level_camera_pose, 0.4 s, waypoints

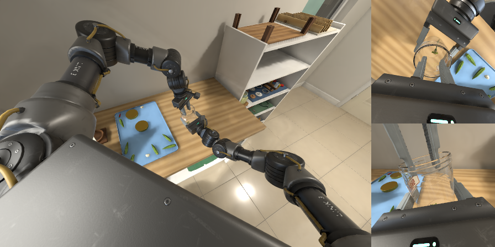R 16 580 489, -53 13 84, 82 -18 55, 82. L 5 524 479, 21 98 3, -60 15 -79, 32. Base. Head 26 53. Camera 719, 0 80 59, 100 0 0
R504645372447513584582482555082 L501631370521598503440515421032 B500500500 E500500

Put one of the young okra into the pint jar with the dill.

R505644372447516583579474556070 L488622368521597510483514402032
